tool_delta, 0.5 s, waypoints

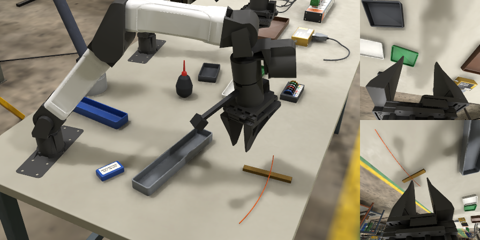R 124 553 724, 18 98 8, -69 7 72, 32. L 195 539 1280, 1 100 -1, 39 1 92, 75. Camera 648, 0 56 83, 100 1 0

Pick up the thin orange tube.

R457477520503492460500
